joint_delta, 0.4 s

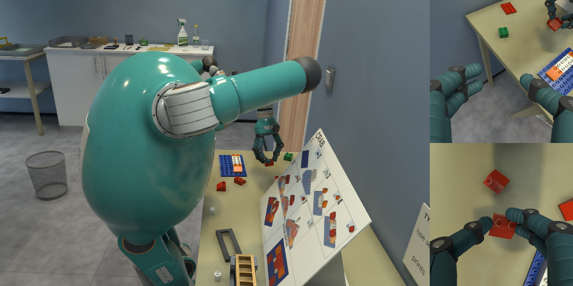R joints 115 12 -100 86 99 -80 -92, 385 61 873, 8 -29 -95, -99 -12 -5, 20, tips 0 -19 145, 12 13 144, -12 23 147. L joints -5 60 32 118 103 -74 48, 377 365 970, 46 -62 -64, -81 -59 -1, 45, tips 0 31 146, 12 -31 146, -12 -30 147. Torso joints 466. Base. Camera -91 -897 1422, 25 87 -43, 97 -26 2

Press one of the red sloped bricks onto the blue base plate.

R529476508558480500414485t500508498i500500500m500487496 L500500501501500500501500t500500500i500500500m500500500 B500500500
